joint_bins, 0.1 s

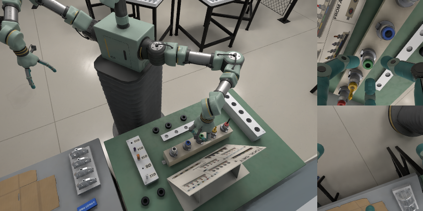R joints -25 134 20 117 -78 75 106, 398 -334 318, 0 0 -100, 0 100 0, 142, tips 0 -82 147, 71 41 147, -71 41 147. L joints 79 109 -83 115 -121 104 -91, 233 574 204, -1 0 -100, 43 -90 -1, 37, tips 0 27 146, 23 -13 147, -23 -13 146. Torso joints 415. Base. Camera 724 598 1044, -52 -28 -80, -49 87 1

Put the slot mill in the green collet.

128 128 128 128 128 128 128 255 128 128 128 128 128 128 128 128 128 125 115 129 125 126 126 131 68 128 128 128 128 128 128 128 128 128 128 128 128 128
